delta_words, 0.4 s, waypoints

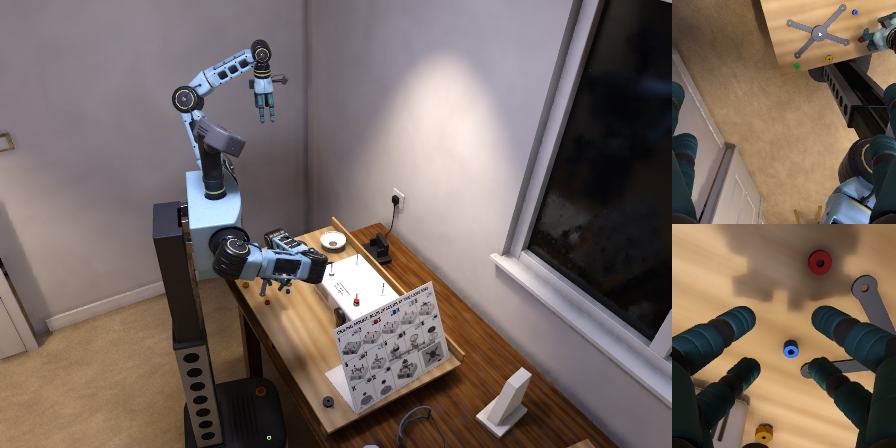R -191 1420 1497, 0 100 0, -82 0 58, 32, tips 19 -24 131, 19 24 131, -19 24 131, -19 -24 131. L -242 834 1791, 0 100 0, 26 0 -97, 112, tips 19 66 131, 19 -66 131, -19 -66 131, -19 66 131. Base. Camera 1607, 2 60 80, 100 -3 0

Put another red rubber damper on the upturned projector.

R left 35 down 45 away 8 cw 3 open 1i500500500m500500500r500501500 L right 0 tipaway 0 B500500500
